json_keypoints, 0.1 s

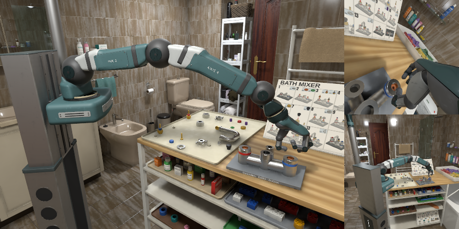R 801 -255 976, 0 0 -100, 94 -34 0, 17, tips 17 25 106, 17 69 108, 6 44 74. Base. Camera 358 -923 1359, 6 95 -31, 100 -8 -4
{"arm": {"points": [801.0, -255.1, 1096.3, 783.2, -248.7, 976.4, 817.9, -261.4, 976.2], "thumb": [16.6, 24.5, 106.3], "index": [17.3, 69.3, 107.9], "middle": [6.5, 43.7, 74.1]}, "base": [0.0, 0.0, 0.000]}

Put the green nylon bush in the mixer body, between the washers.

{"arm": {"points": [800.7, -254.9, 1096.5, 783.0, -248.6, 976.6, 817.7, -261.3, 976.5], "thumb": [16.5, 24.1, 106.7], "index": [16.9, 69.6, 107.8], "middle": [6.5, 43.8, 73.5]}}
